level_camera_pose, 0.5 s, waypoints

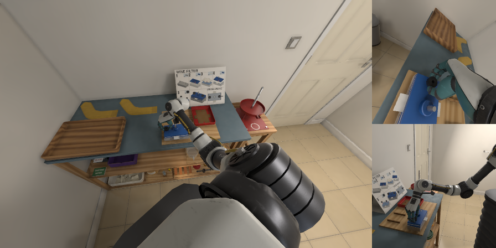R -130 645 506, 1 100 0, -100 1 5, 23, tips 15 28 124, 24 66 125, 6 65 125, -10 41 58, -22 41 53. Base. Head -41 50. Camera 1539, 0 77 64, 100 0 0
R467661376501600500400501505023t500500500i500500500m500500500r500500500l500500500 B500500500 E500500

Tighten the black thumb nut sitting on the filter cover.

R467661376501600500463500593008t502521494i498490497m500490496r499501498l500501499
